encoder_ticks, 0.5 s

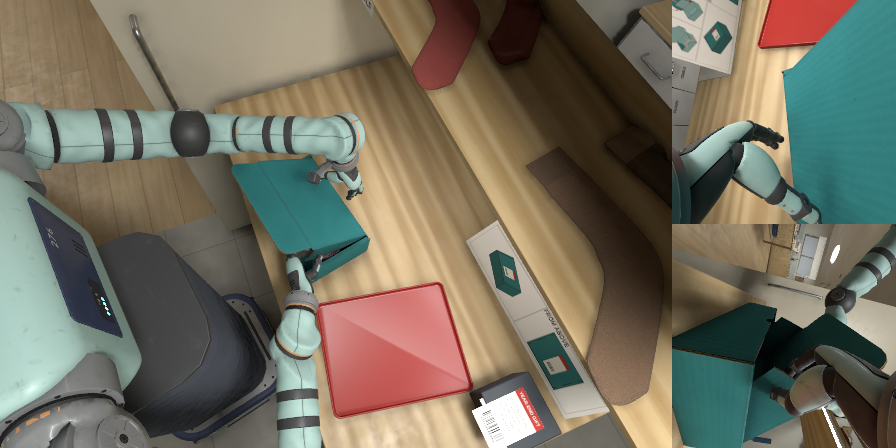R joints 21 51 -56 120 -12 -15 7, 410 -70 115, 84 25 -48, -11 95 31, 0, tips 14 35 102, 17 44 103, 5 45 103. L joints 60 9 -34 60 75 -117 29, 525 56 107, -28 46 -84, -58 62 53, 81, tips 13 10 103, 18 -89 104, 3 -89 105. Torso joints 348. Base. Camera 281 -315 912, 23 33 -92, 85 -53 2
2292,2627,1415,3409,1912,1879,2133,0,14,35,102,17,44,103,5,45,103,2726,2147,1662,2725,2904,712,2382,81,13,10,103,18,-89,104,3,-89,105,348,0,0,2048

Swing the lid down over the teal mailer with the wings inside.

2271,2646,1416,3471,1921,1837,2137,2,14,32,103,18,47,104,6,48,103,2697,2156,1638,2784,2881,713,2362,81,13,11,104,18,-89,104,3,-89,105,347,0,0,2048
